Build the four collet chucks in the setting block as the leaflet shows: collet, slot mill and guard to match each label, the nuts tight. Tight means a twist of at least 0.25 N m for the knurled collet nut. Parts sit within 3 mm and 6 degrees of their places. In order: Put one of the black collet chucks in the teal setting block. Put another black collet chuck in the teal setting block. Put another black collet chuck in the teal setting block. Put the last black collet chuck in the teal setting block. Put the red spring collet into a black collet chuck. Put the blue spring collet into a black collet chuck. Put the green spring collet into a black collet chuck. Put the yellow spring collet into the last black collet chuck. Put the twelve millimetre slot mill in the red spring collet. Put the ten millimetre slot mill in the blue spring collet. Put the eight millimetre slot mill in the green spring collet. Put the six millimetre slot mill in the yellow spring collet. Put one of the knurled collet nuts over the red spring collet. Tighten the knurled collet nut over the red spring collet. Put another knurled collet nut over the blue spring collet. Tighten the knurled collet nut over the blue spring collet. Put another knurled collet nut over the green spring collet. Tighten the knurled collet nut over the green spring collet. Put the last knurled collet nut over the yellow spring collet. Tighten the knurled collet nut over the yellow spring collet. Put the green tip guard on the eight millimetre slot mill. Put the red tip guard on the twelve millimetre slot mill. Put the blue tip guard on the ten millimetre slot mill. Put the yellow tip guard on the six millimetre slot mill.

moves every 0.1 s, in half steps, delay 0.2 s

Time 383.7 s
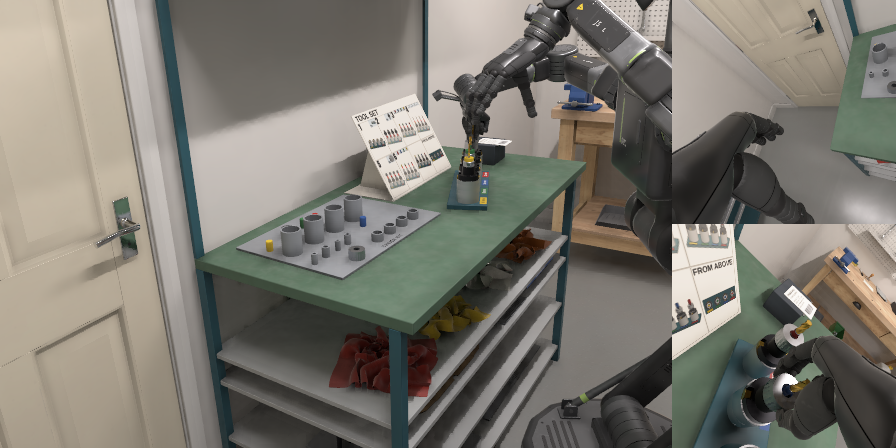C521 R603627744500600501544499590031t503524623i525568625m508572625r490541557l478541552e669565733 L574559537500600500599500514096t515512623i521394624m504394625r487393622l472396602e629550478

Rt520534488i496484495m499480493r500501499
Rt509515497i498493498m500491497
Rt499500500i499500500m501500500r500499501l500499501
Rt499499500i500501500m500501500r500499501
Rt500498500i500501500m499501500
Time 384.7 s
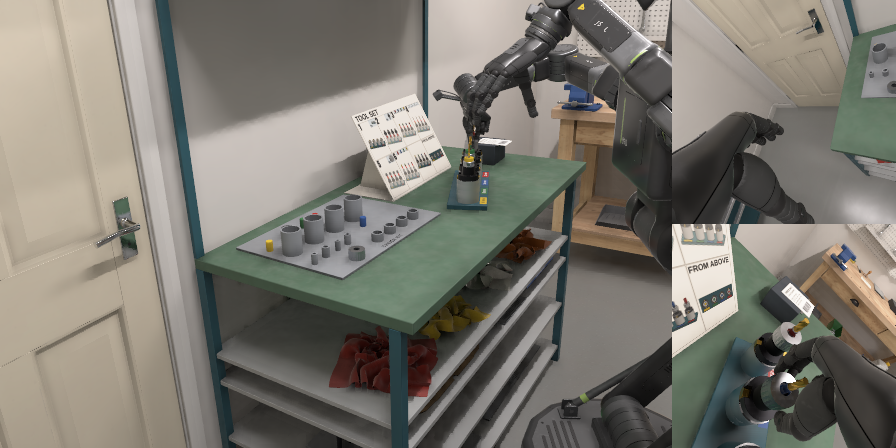C521 R604627744500600500546500589041t504519623i526574626m506577626r490541557l478541552e668565733 L574559537500600500599500514096t515512623i521394624m504394625r487393622l472396602e629550478

Rt505495501m500503500r500499505
Rt503499500i499500500m500498500l501499503
Rt502500500r500501503l500500502
R502482499500496500500r500500502l500500502
R500462500500492500500r500500502
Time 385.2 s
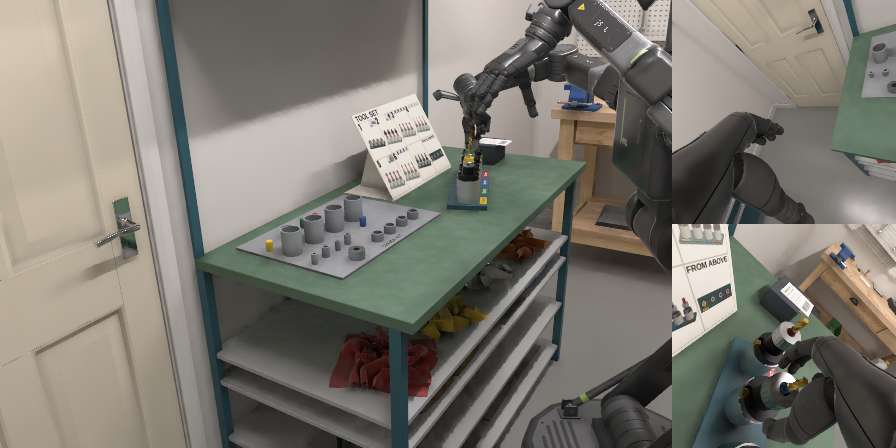C521 R604627744500600500547500588063t514508624i524586625m507586625r490540564l479539558e668565733 L574559537500600500599500514096t515512623i521394624m504394625r487393622l472396602e629550478

R494434506500480500500
R485418513500464500500
R463436535500448500500
R439470558500442500500
R434500566500450500500
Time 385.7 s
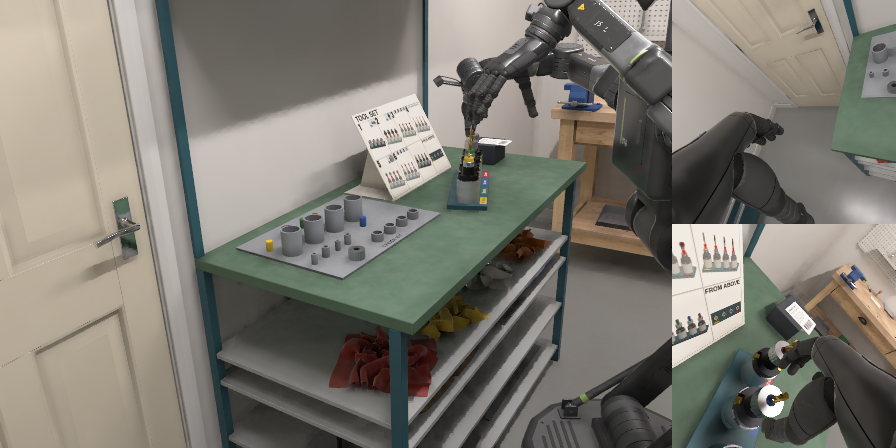C521 R601614746500600500530500595062t514508624i524585625m507586625r490540566l479539559e671563733 L574559536500600500599500514096t515512623i521394624m504394625r487393622l472396602e629550478

R440510557500462500500
R457512538501476502500
R475506521503488501500
R491502508
hold
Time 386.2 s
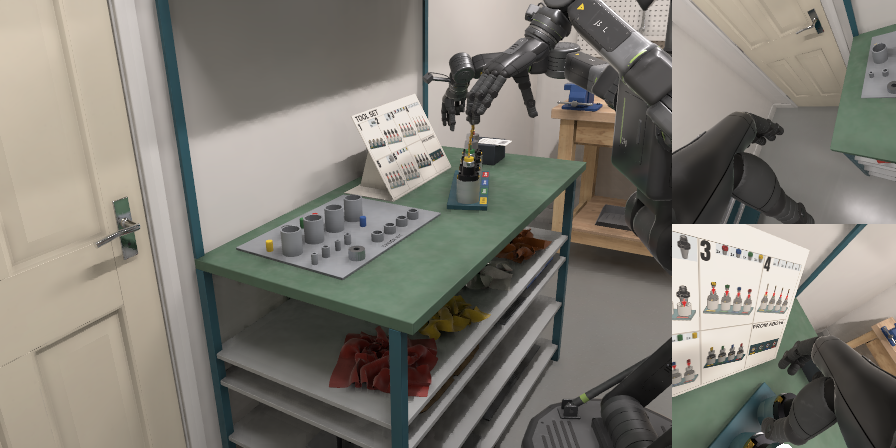C521 R588614759501600499496501600062t514508624i524585625m507586625r490540566l479539559e669563732 L574559537500600500599500514096t515512623i521394624m504394625r487393622l472396602e629550478

R501500497501500502500
hold
R502498499
B501502501
B506508503
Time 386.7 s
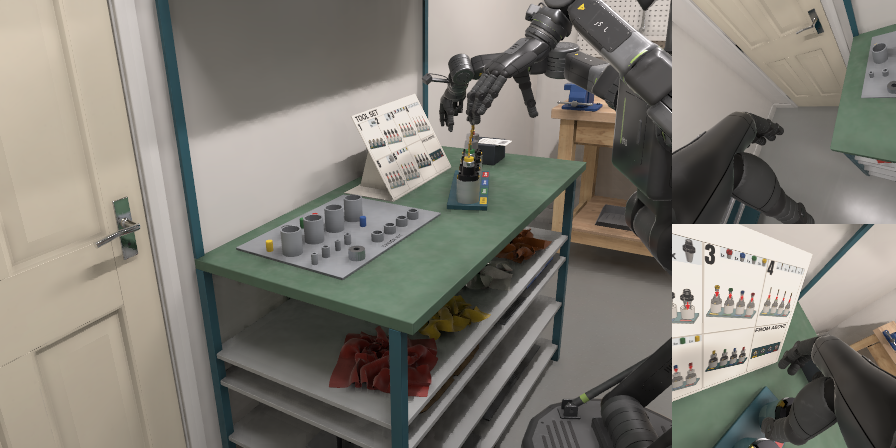C521 R587614760500600500495500600062t514508624i524585625m507586625r490540566l479539559e668563732 L574559537500600500599500514096t515512623i521394624m504394625r487393622l472396602e629550478

B513519507
B521530512
B527540516
B532547518
B534551519
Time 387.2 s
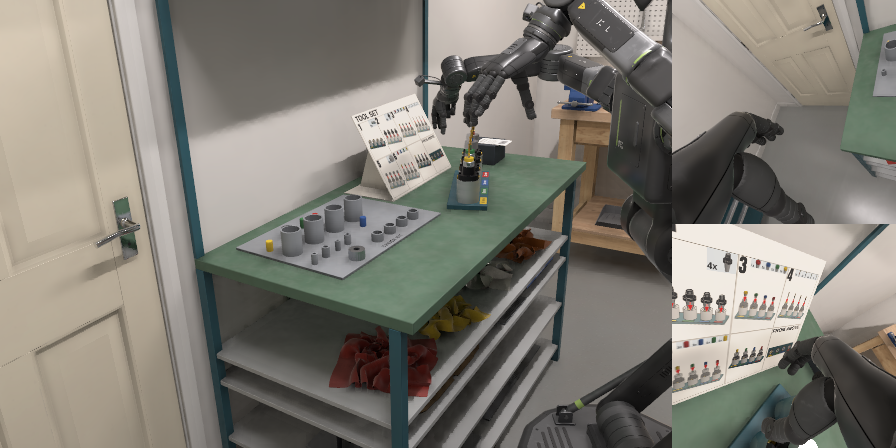C521 R577614750499600500493500600062t514508624i524585625m507586625r490540566l479539559e660563725 L570558526499600499599501516096t515512623i521394624m504394625r487393622l472396602e626550470

B535552520
B534551520
B531546518
B527540516
B521531512
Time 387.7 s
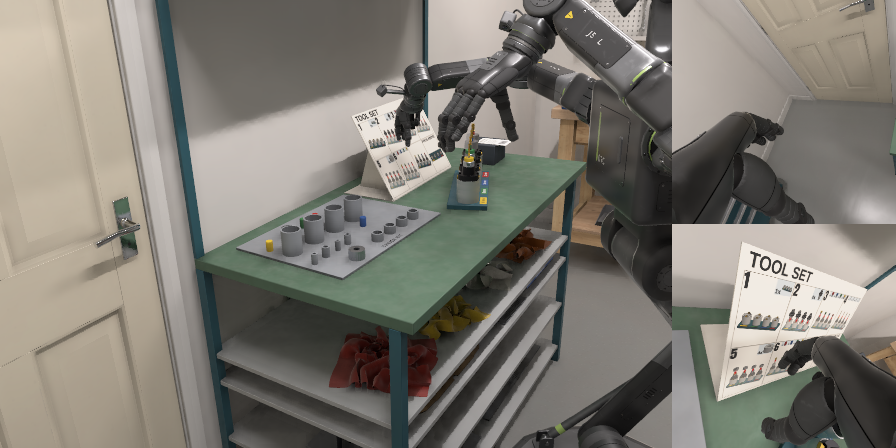C521 R544614715500600500485500599062t514508624i524585625m507586625r490540566l479539559e630563699 L553559492500600500597500523096t515512623i521394624m504394625r487393622l472396602e615550442

B514521508
B506509504
B505506503
B511513505
B520524510
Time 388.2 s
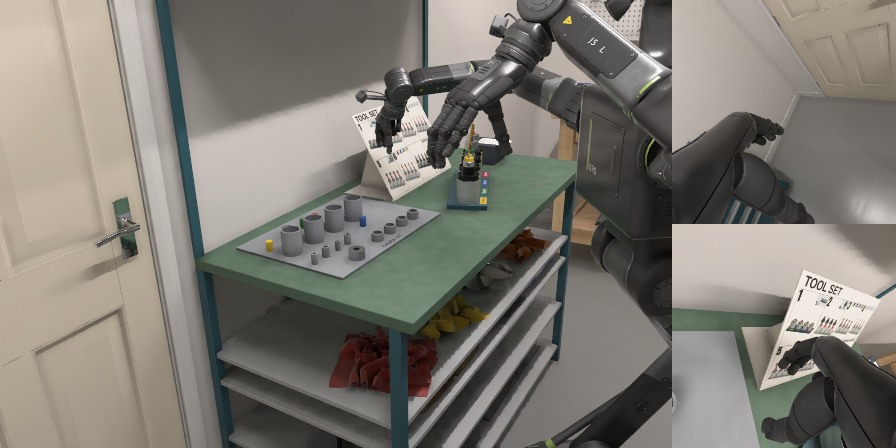C521 R531614699500600501482499598062t514508624i524585625m507586625r490540566l479539559e615563683 L548559476500600500596500527096t515512623i521394624m504394625r487393622l472396602e610549426

B528533514
B535541517
B539546519
B540548520
B540548520
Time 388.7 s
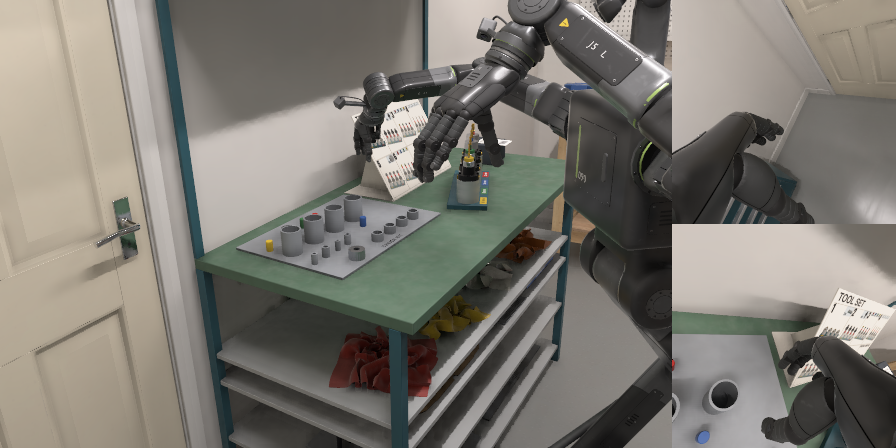C521 R511614677500600501477499597062t514508624i524585625m507586625r490540566l479539559e598562668 L538559455500600500595500531096t515512623i521394624m504394625r487393622l472396602e604550411

B537544519
B532539517
B526531513
B519522509
B510511505
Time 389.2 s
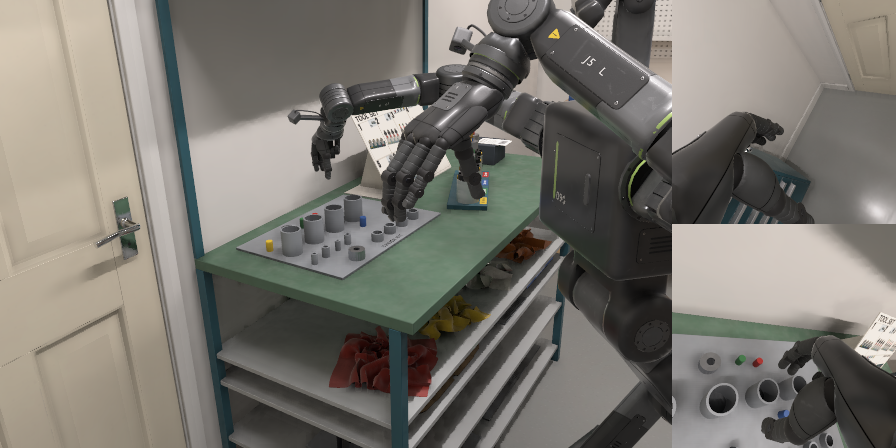C521 R484614644500600501471499596062t514508624i524585625m507586625r490540566l479539559e571563639 L526559424500600500593500537096t515512623i521394624m504394625r487393622l472396602e595550383

hold
hold
hold
hold
hold
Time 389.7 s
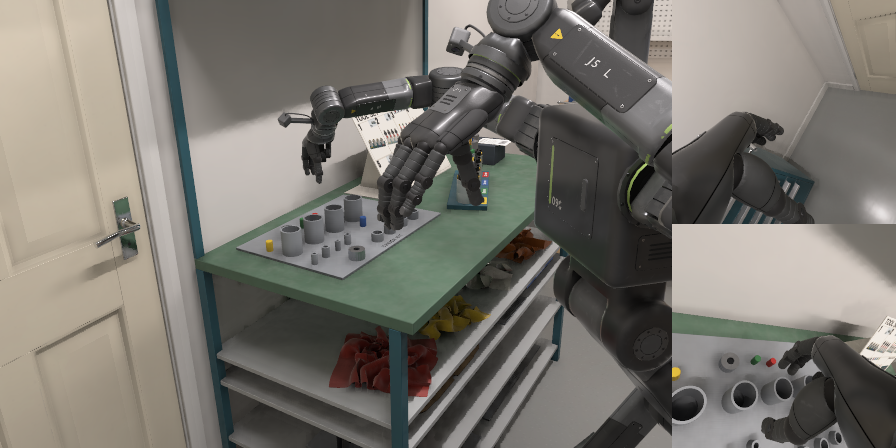C521 R480614639500600500470500595062t514508624i524585625m507586625r490540566l479539559e565563632 L525558420500600499592501538096t515512623i521394624m504394625r487393622l472396602e592549376

hold
hold
hold
hold
E490499
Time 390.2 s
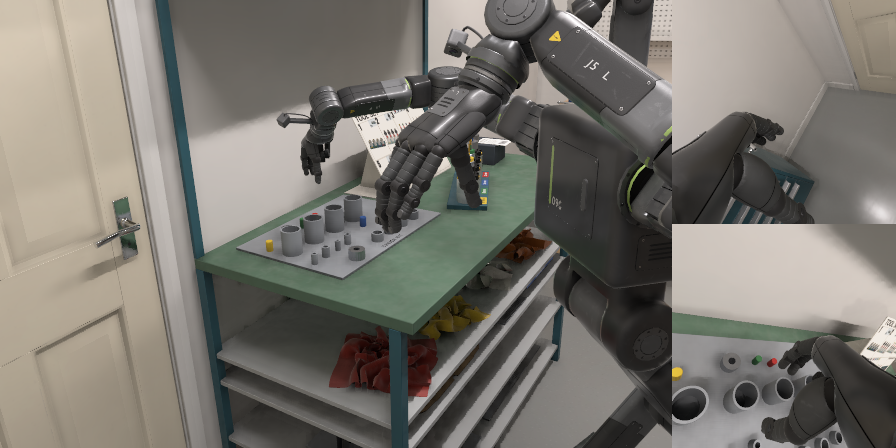C521 R479614638500600500470500595062t514508624i524585625m507586625r490540566l479539559e565563632 L524559418500600500592500539096t515512623i521394624m504394625r487393622l472396602e592550376

E467496
E434492
E401489
E376486
E365485
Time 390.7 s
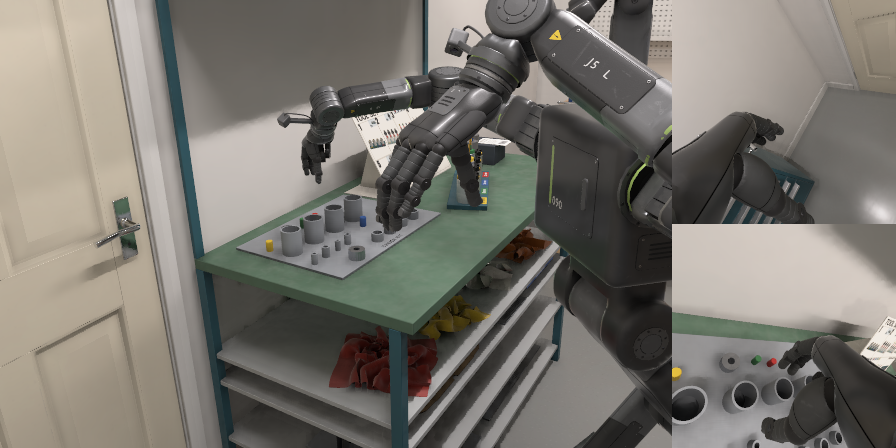C521 R480614638500600500470500595062t514508624i524585625m507586625r490540566l479539559e565563632 L524559419500600500592500539096t515512623i521394624m504394625r487393622l472396602e592550376

E369486
E388488
E420491
hold
hold
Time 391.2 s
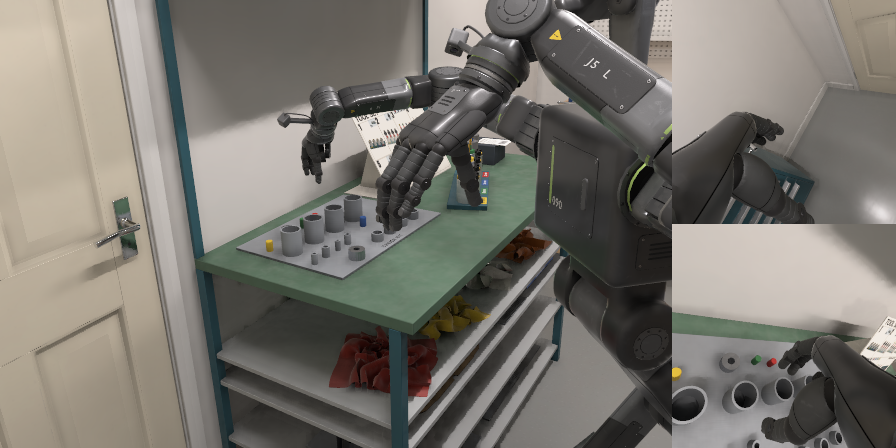C521 R480614638500600500470500595062t514508624i524585625m507586625r490540566l479539559e565563632 L524559419500600500592500539096t515512623i521394624m504394625r487393622l472396602e592550376

hold
hold
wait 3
R491510505500498500500
R481526514500494500500
R465548527500486500500
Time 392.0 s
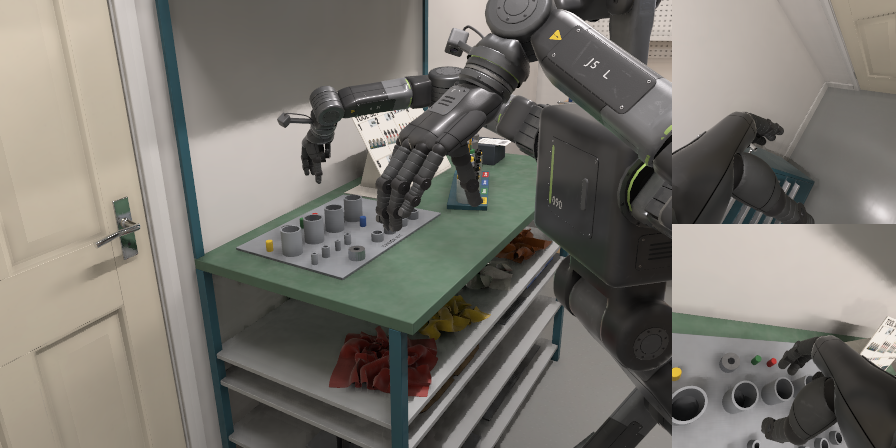C521 R480614638500600500470500595062t514508624i524585625m507586625r490540566l479539559e565563632 L524559419500600500592500539096t515512623i521394624m504394625r487393622l472396602e592550376

R455564536500478500500
R448576544500474500500
R445580545499470502500
R445580545499470502500
R451576541501474503500
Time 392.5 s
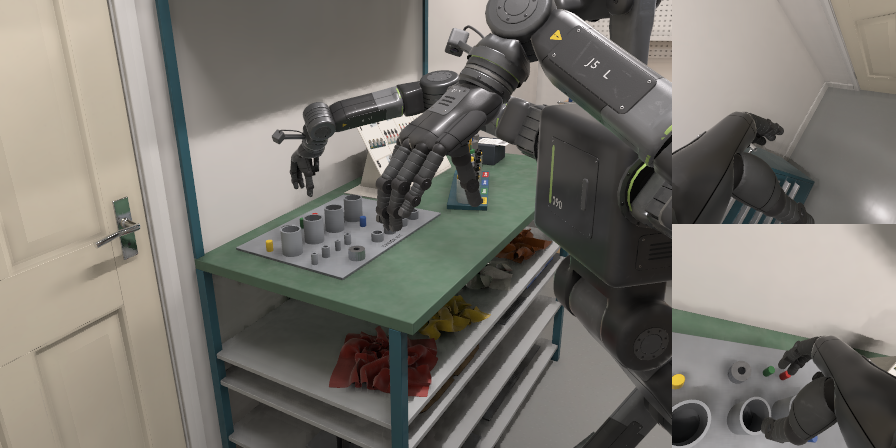C521 R469629647501600500455500589062t514508624i524585625m507586625r490540566l479539559e558567628 L524559419500600500592500539096t515512623i521394624m504394625r487393622l472396602e592550376

R465568529501482503500
R478558517501488503500
R491540507
R497522501
R501506498
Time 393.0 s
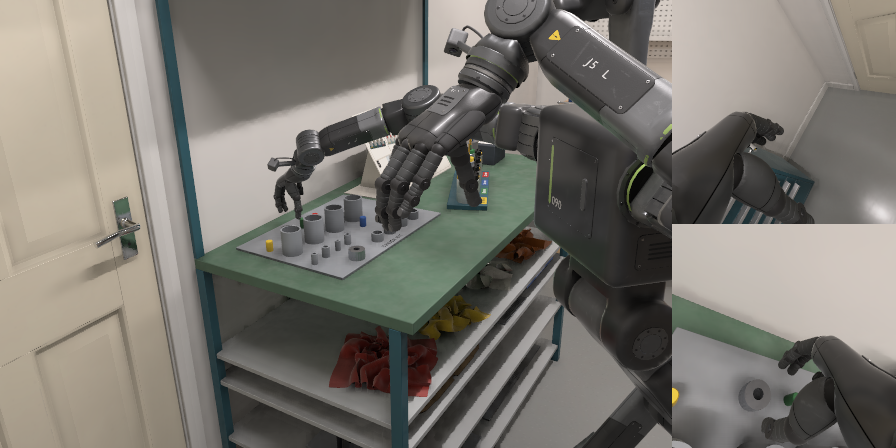C521 R460646654501600500441501581062t514508624i524585625m507586625r490540566l479539559e550574623 L524559419500600500592500539096t515512623i521394624m504394625r487393622l472396602e592550376

hold
hold
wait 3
R503494499
hold
hold
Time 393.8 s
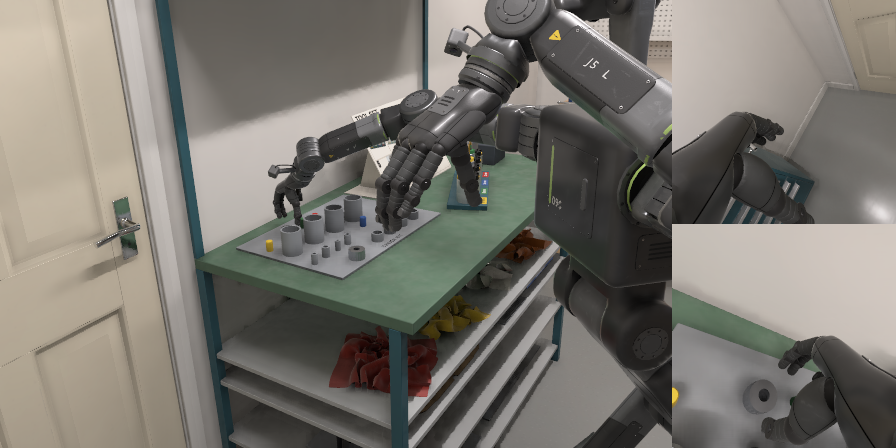C521 R460649654500600500440500580062t514508624i524585625m507586625r490540566l479539559e549576622 L524559419500600500592500539096t515512623i521394624m504394625r487393622l472396602e592550376

hold
R499504493
R494512487
R493518486500498500500
R496520490
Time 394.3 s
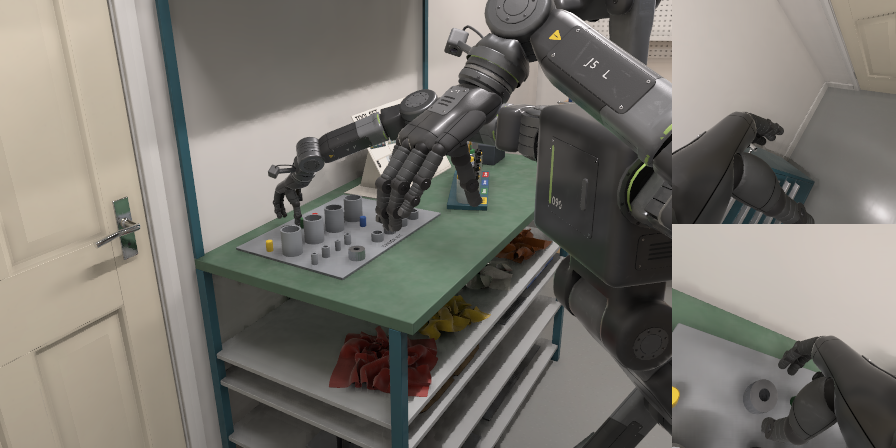C521 R459650653500600500440500580062t514508624i524585625m507586625r490540566l479539559e548576622 L524559419500600500592500539096t515512623i521394624m504394625r487393622l472396602e592550376

R499524493
R500526496
R501522498
R503516499
hold
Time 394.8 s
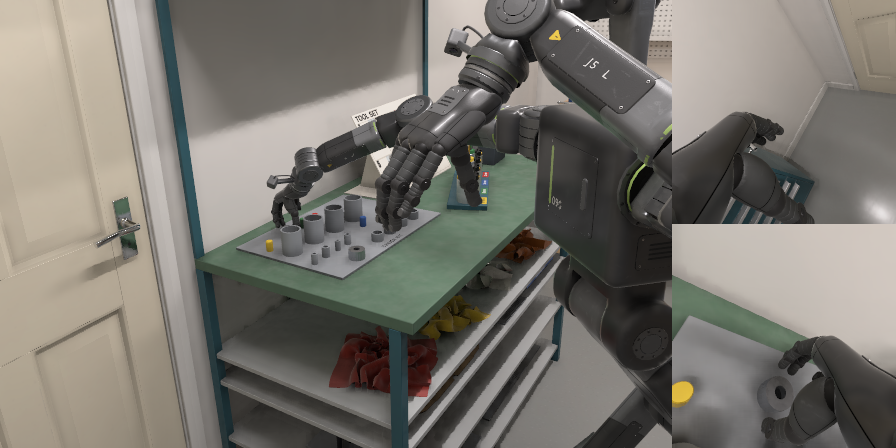C521 R458656652500600500440500580062t514508624i524585625m507586625r490540566l479539559e546579620 L524559419500600500592500539096t515512623i521394624m504394625r487393622l472396602e592550376

hold
hold
Rt501503500i500496500m500497500
Rt501505500i500494500m500495500
Rt500505500m500495500
Rt500505500i500495500m500495500
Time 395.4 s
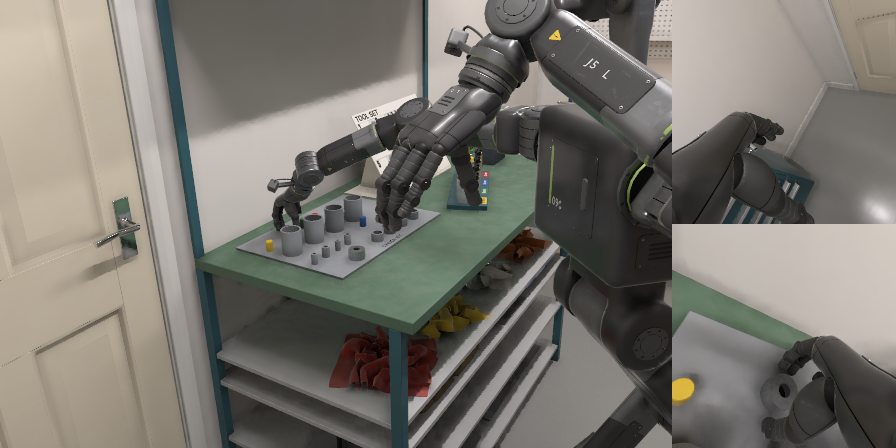C521 R458658652500600500440500580059t515510624i524583625m507584625r490540566l479539559e546580619 L524559419500600500592500539096t515512623i521394624m504394625r487393622l472396602e592550376

Rt500504500i500495500m500495500
Rt500504500i500495500m500495500
Rt500504500i500495500m500495500
Rt500504500i500496500m500495500
Rt500504500i500496500m500495500
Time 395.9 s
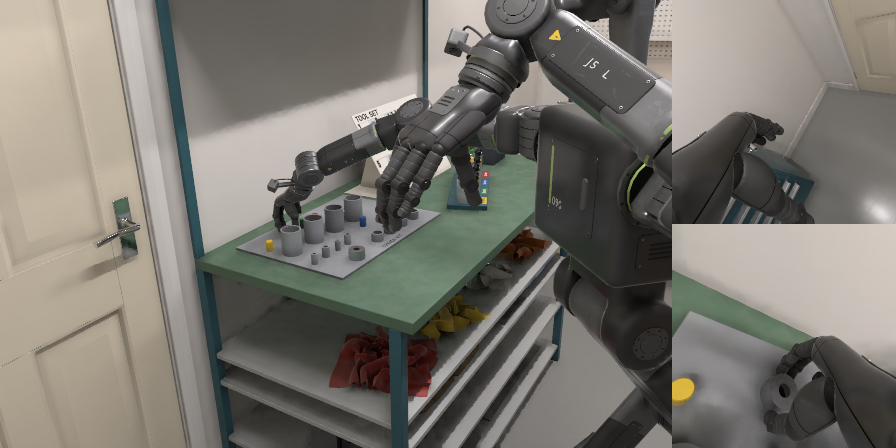C521 R458658652500600500440500580044t515517624i524575625m507576625r490540566l479539559e546580619 L524559419500600500592500539096t515512623i521394624m504394625r487393622l472396602e592550376

Rt500504500i500496500m500495500
Rt500499500i500496500m500501500
Rt500503500i500499500m500498500
Rt500509498i499497499m500496498r500501498l500501498
Rt501511498m499495498r500500497l501500497
Rt501508499r500500497l501500497
Rt501509499r500500497l501501498
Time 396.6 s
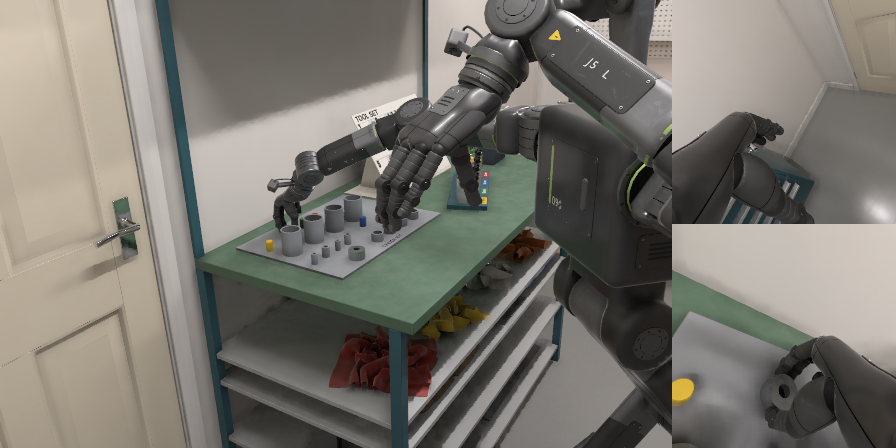C521 R458658652500600500440500580036t515520624i524571625m507572625r490541565l479539558e546580619 L524559419500600500592500539096t515512623i521394624m504394625r487393622l472396602e592550376

R501496498i500496499r500500497l500500498
R501490498t500510498i500495499m500494499r500500497l500500498
R501480498t500511498r500500497l500500498
R503468499i499495499r500500497l500501498
R503460499l500501498
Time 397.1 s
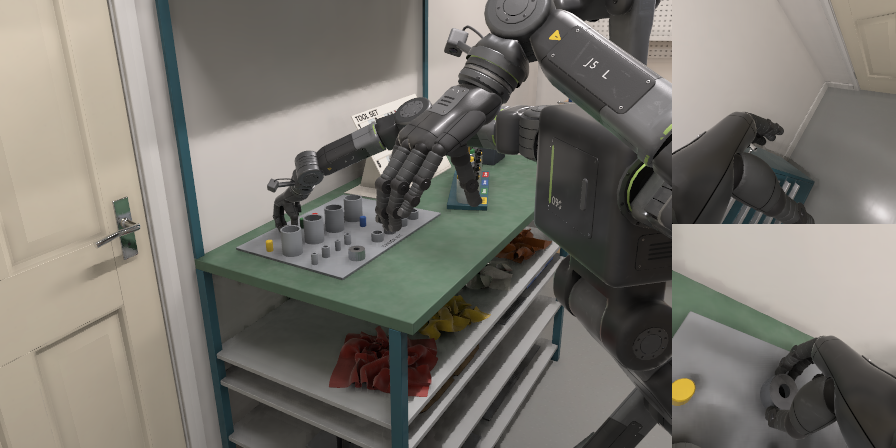C521 R458657652500600500440500580035t515521624i524571625m506572625r490540560l479540554e546579620 L524559419500600500592500539096t515512623i521394624m504394625r487393622l472396602e592550376

R503464499t501512498i499494499m500493498r500501498l500501498
R503474499t501514497i499493499
R501486498l500501499
Rr499501499
hold
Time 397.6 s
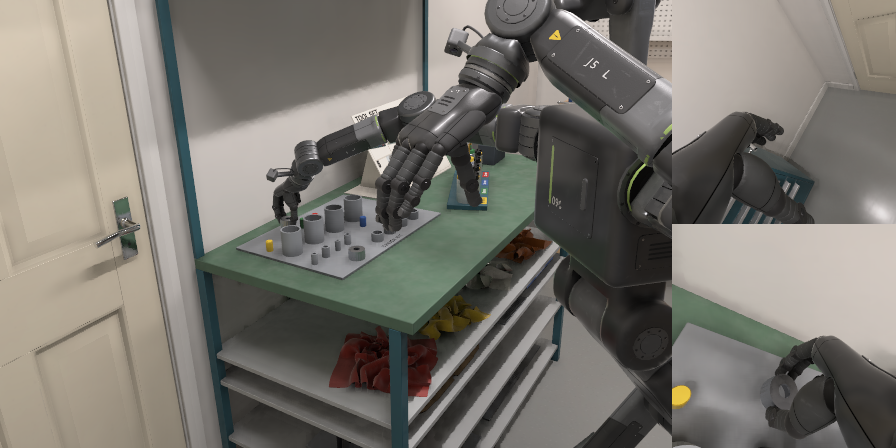C521 R458650652500600500440500580035t515521624i524570625m506571625r491541557l478541552e548576621 L524559419500600500592500539096t515512623i521394624m504394625r487393622l472396602e592550376

hold
R506476496r500502499e507480505
R512452492
R526424483
R541410473
R553400465
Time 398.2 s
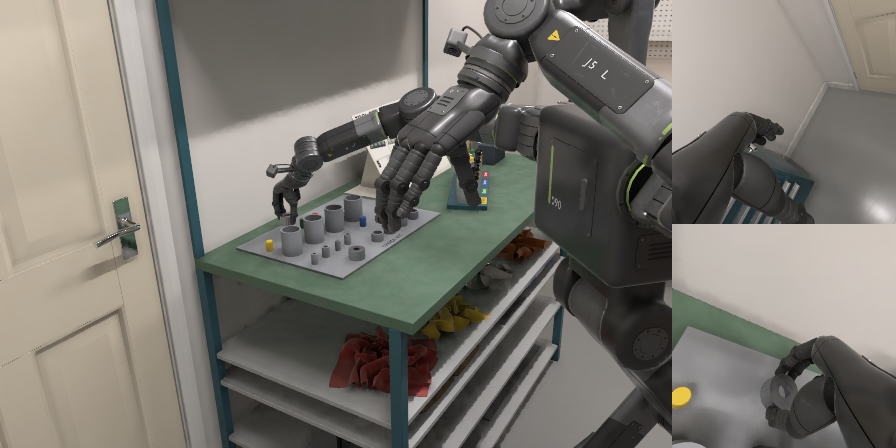C521 R459646652500600500440500580035t515521624i524570625m506571625r490543556l478542551e549573622 L524559419500600500592500539096t515512623i521394624m504394625r487393622l472396602e592550376

R560400462
R563400461
R561404460
R551416464
R542432471499498497500
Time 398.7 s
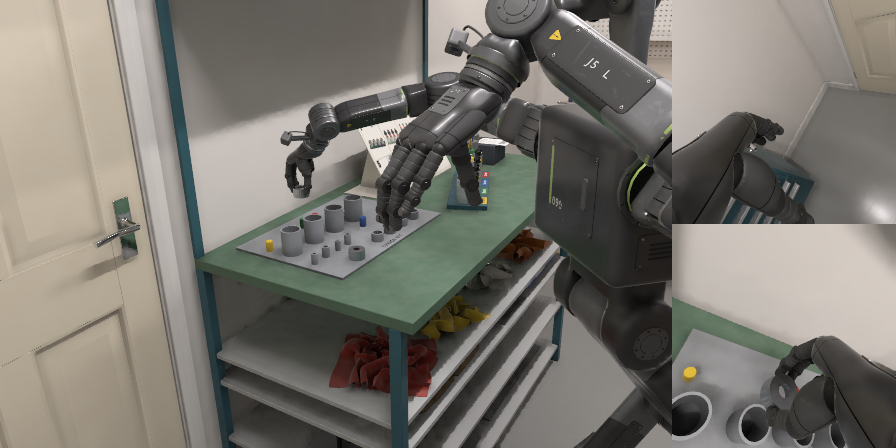C521 R471624644499600500440499580035t515521624i524570625m506571625r490543556l478542551e565566633 L524559419500600500592500539096t515512623i521394624m504394625r487393622l472396602e592550376

R527456481
R516472487
R507488494
hold
hold
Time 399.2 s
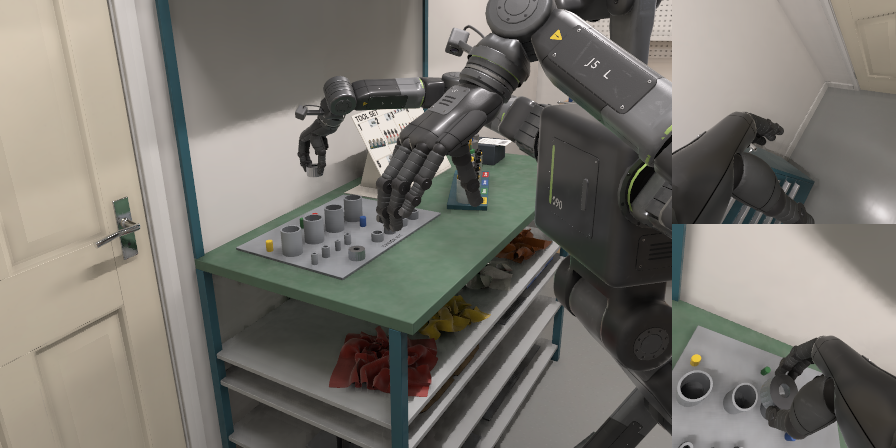C521 R480609638500600500439500579035t515521624i524570625m506571625r490543556l478542551e573566636 L524559419500600500592500539096t515512623i521394624m504394625r487393622l472396602e592550376

Rt500514497
hold
R501496496
hold
hold
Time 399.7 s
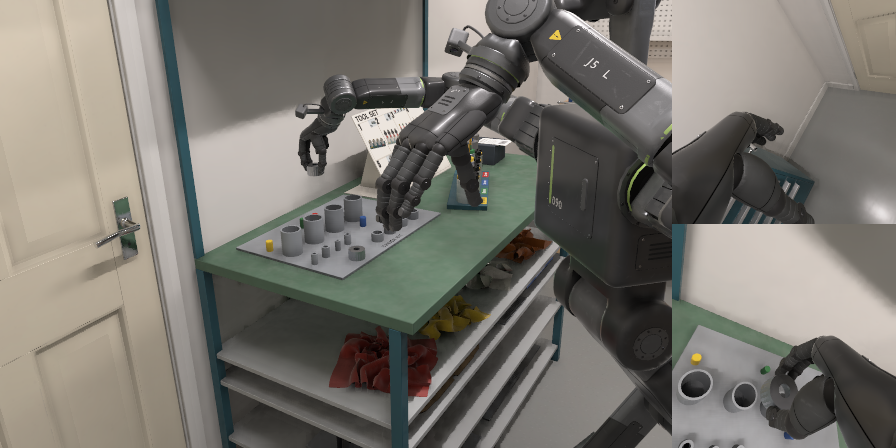C521 R480609638500600500439501579035t515521624i524570625m506571625r490543556l478542551e573566636 L524559419500600500592500539096t515512623i521394624m504394625r487393622l472396602e592550376

hold
B498498498
B493492493
B486483485
B478474477
B471467469
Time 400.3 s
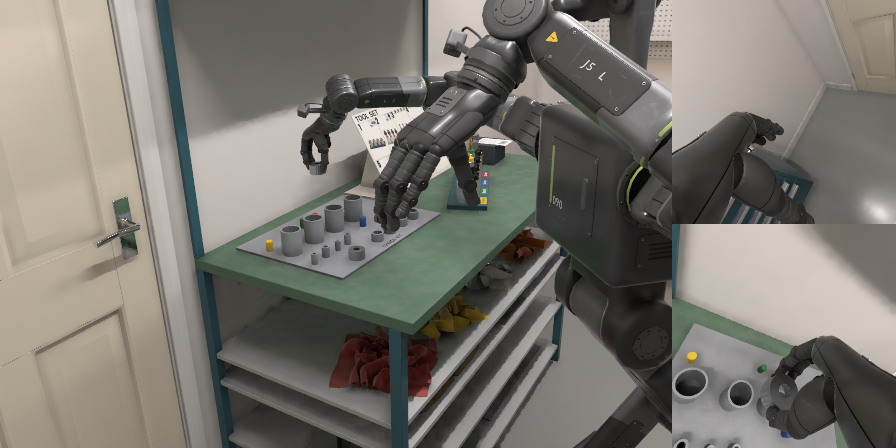C521 R483609640501600500440500580035t515521624i524570625m506571625r490543556l478542551e575566638 L524560421500600500593500537096t515512623i521394624m504394625r487393622l472396602e592550378

R507502511 B465461463
R503498503499500502500 B460455459
B457452456
B455451454
B454451453
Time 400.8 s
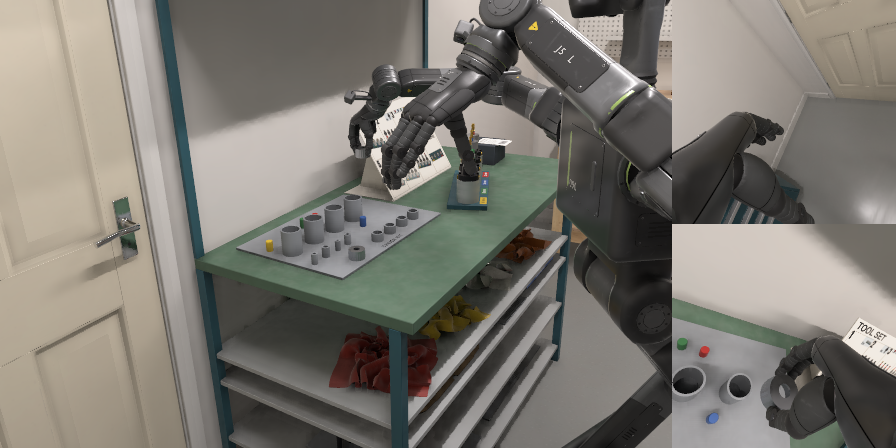C521 R517609679500600500451500587035t514521624i524570625m506571625r490543556l478542551e605566662 L530559457500600500597500525096t515512623i521394624m504394625r487393622l472396602e591550402

R503496496 B456452455
B460455458
B464459462
B469466468
B476473475
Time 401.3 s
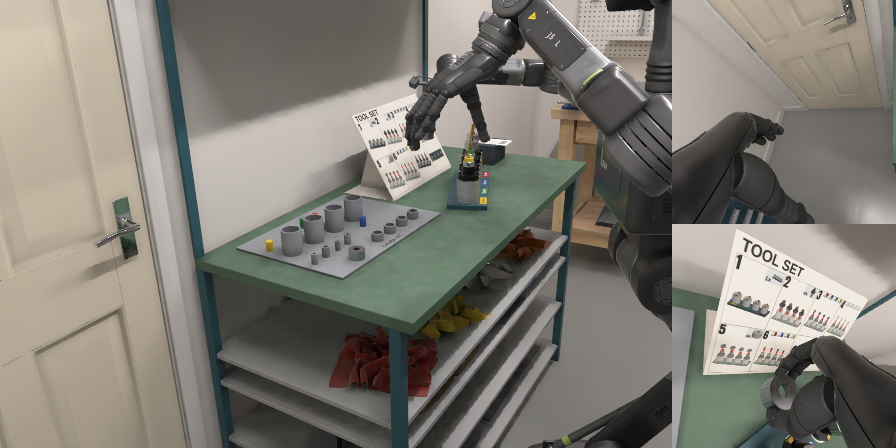C521 R568609721500600500466500594035t514521624i524570625m506571625r490543556l478542551e651566689 L544559499500600500600500509096t515512623i521394624m504394625r487393622l472396602e595550435

B483480482
B491489490
hold
hold
hold
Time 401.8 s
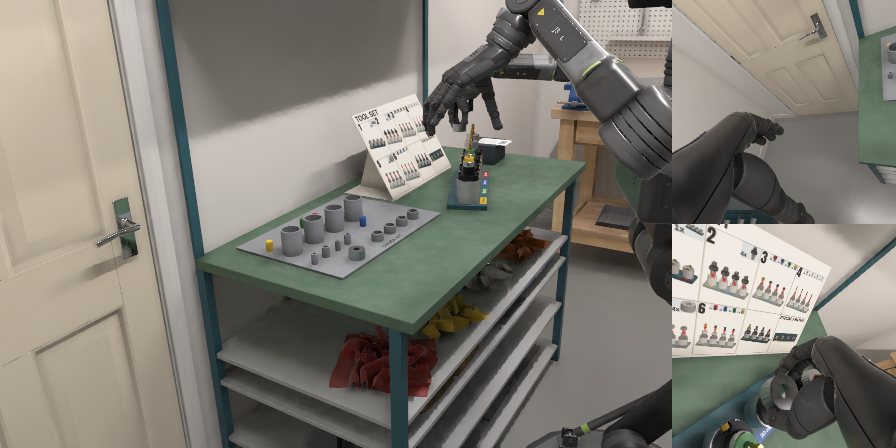C521 R592609736499600500473500596035t514521624i524570625m506571625r490543556l478542551e676566700 L552559516500600500600500502096t515512623i521394624m504394625r487393622l472396602e599550451

hold
hold
hold
hold
hold
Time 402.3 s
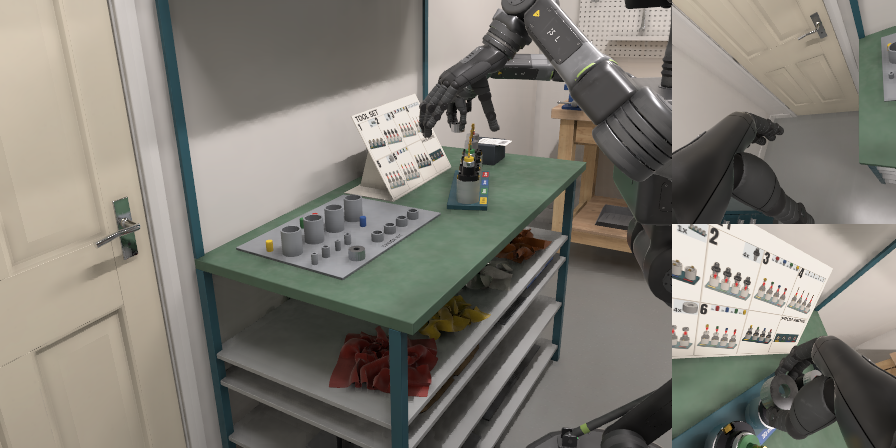C521 R591609735500600500473500596035t514521624i524570625m506571625r490543556l478542551e677566700 L551559516500600500600500502096t515512623i521394624m504394625r487393622l472396602e599550451

hold
hold
hold
E508501
E531503
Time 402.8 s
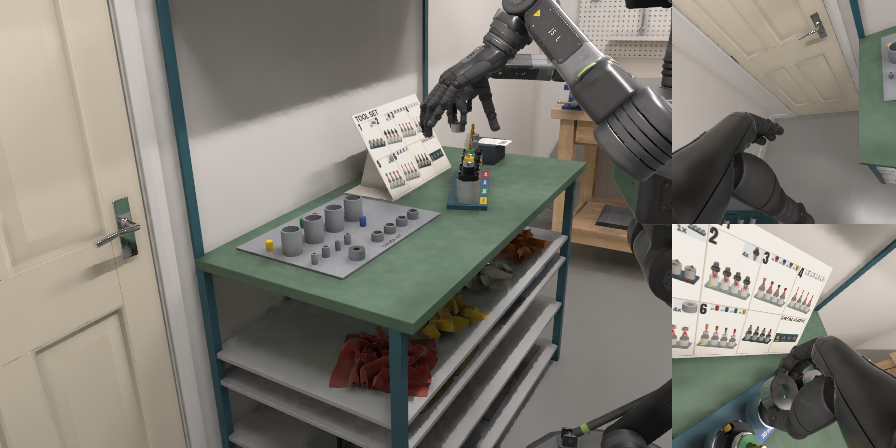C521 R591609735500600500473500596035t514521624i524570625m506571625r490543556l478542551e677566700 L551559516500600500600500502096t515512623i521394624m504394625r487393622l472396602e599550451

E563506
E597508
E621510
E633511
E628511
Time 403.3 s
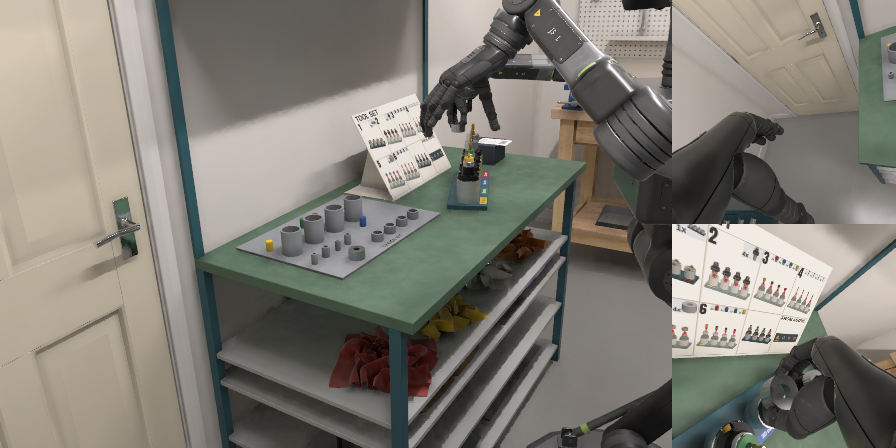C521 R591609735500600500473500596035t514521624i524570625m506571625r490543556l478542551e677566700 L551559516500600500600500502096t515512623i521394624m504394625r487393622l472396602e599550451

E608509
E575507
hold
hold
hold
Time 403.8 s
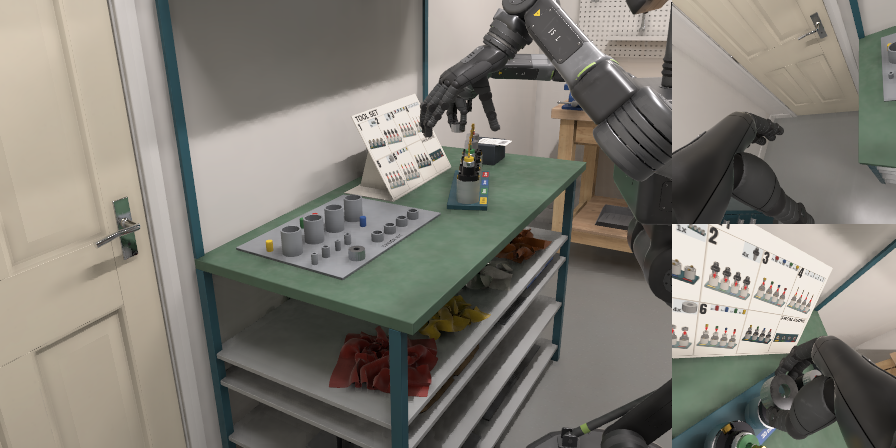C521 R591609735500600500473500596035t514521624i524570625m506571625r490543556l478542551e677566700 L551559516500600500600500502096t515512623i521394624m504394625r487393622l472396602e599550451

hold
hold
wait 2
R507494489500486500500
R514492479500472500500
R517492476500462500500
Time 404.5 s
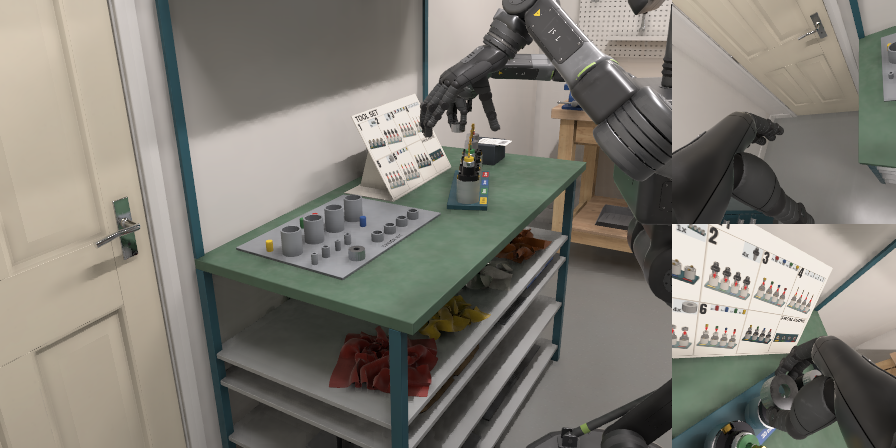C521 R591609735500600500472500596035t514521624i524570625m506571625r490543556l478542551e677566700 L551559516500600500600500502096t515512623i521394624m504394625r487393622l472396602e599550451

R515492478500460500500
R512492480500458500500
R511492481500458500500
R512492483500460500500
R512492480500460500500
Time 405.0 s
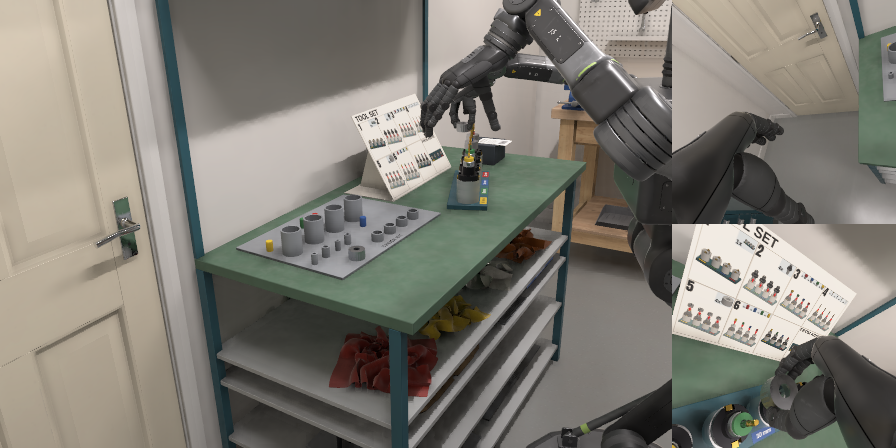C521 R594608730500600500442500582035t514521624i524570625m506571625r490543556l478542551e685571700 L551559516500600500600500502096t515512623i521394624m504394625r487393622l472396602e599550451

R512492480500460500500
R512494480500460500500
R514494476500462500500
R516498472500468500500
R512506480500480500500
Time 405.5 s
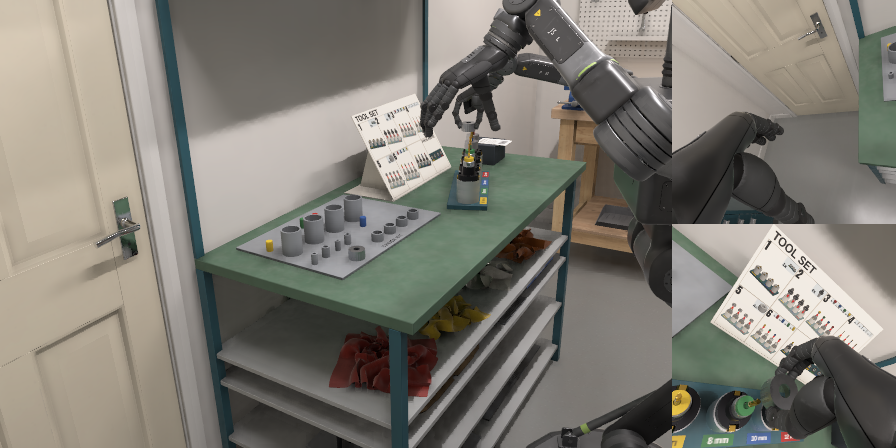C521 R598607726500600500418500557035t514521624i524570625m506571625r490543556l478542551e692576698 L551559516500600500600500502096t515512623i521394624m504394625r487393622l472396602e599550451

R507512489
hold
hold
Rt501513497i499492498m501493498
hold
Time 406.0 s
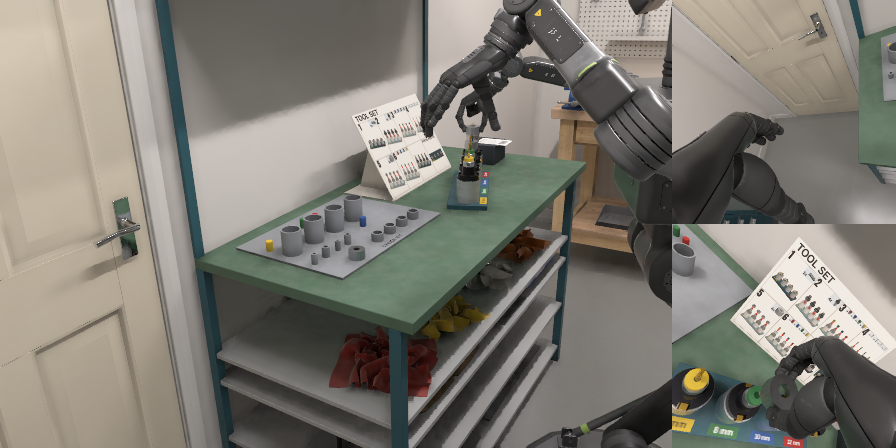C521 R600609723500600500411500546035t514521624i524570625m506571625r490543556l478542551e696579698 L551559516500600500600500502096t515512623i521394624m504394625r487393622l472396602e599550451

hold
R492504496
R488514494
R489528496
R495538497
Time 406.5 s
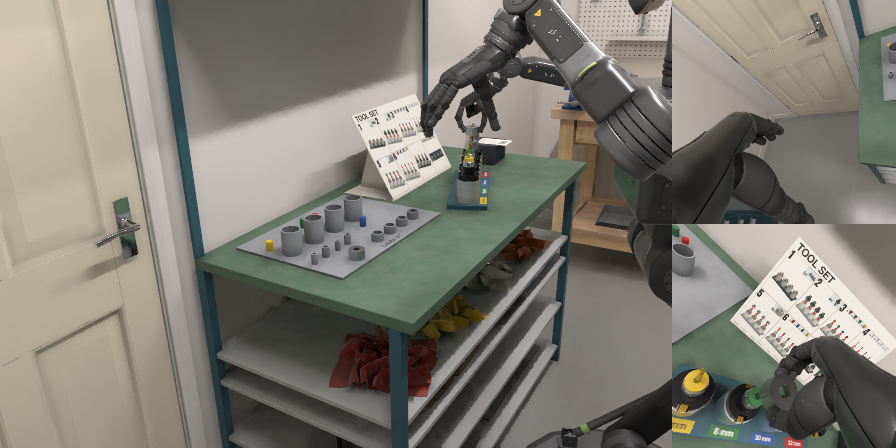C521 R599610722500600500411500546035t514521624i524570625m507571625r490543556l478542551e696578698 L551559516500600500600500502096t515512623i521394624m504394625r487393622l472396602e599550451

R499548498
R499552498t502514497
R499544498
R500532497
R500520497
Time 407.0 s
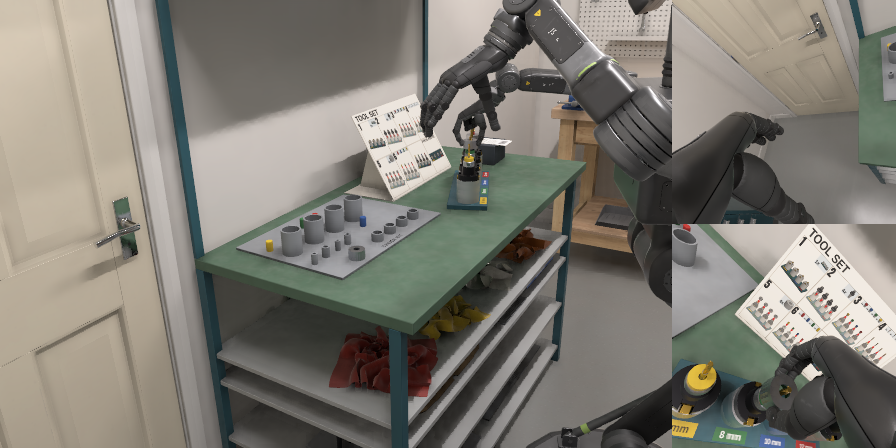C521 R598621722500600500411500546035t515521624i524570625m507571625r490543556l478542551e696579698 L551559516500600500600500502096t515512623i521394624m504394625r487393622l472396602e599550451

R500514497
R499506498
R500500497498500501500
hold
hold
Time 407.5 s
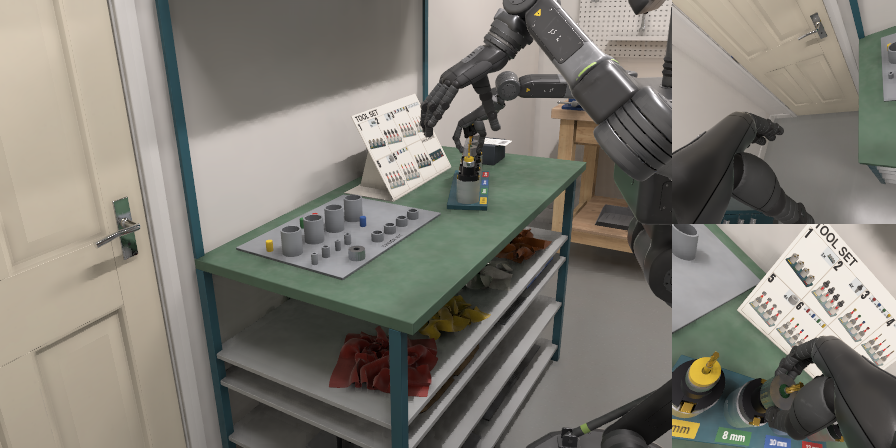C521 R598625722500600500411500547035t515521624i524570625m507571625r490543556l478542551e697579697 L551559516500600500600500502096t515512623i521394624m504394625r487393622l472396602e599550451

R499500498500516500500
R499500498500536500500
R500500497500564497500
R500500497500588497500
R499500498500604500500
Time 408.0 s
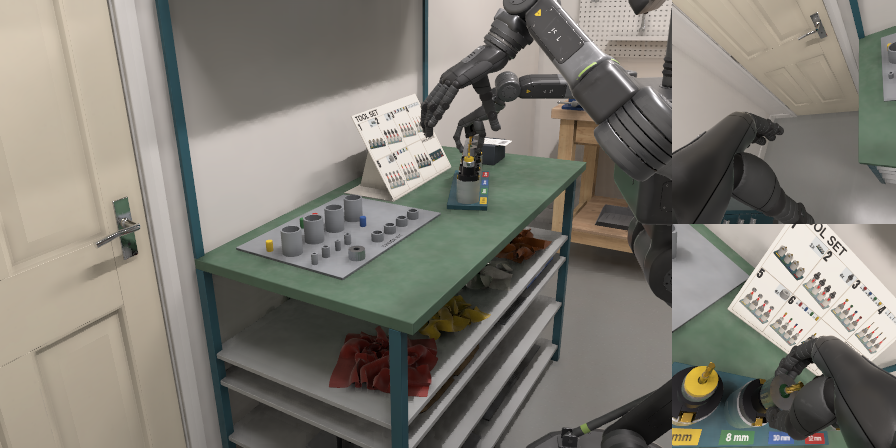C521 R598625722499600500420500560035t514521624i524570625m507571625r490543556l478542551e697579697 L551559516500600500600500502096t515512623i521394624m504394625r487393622l472396602e599550451

R499500498500610500500e417458512 Le502500499
R500500497500612500500
R500500497500612497500t504513498
R500502497500614497500e388456494
R500500497500614497500
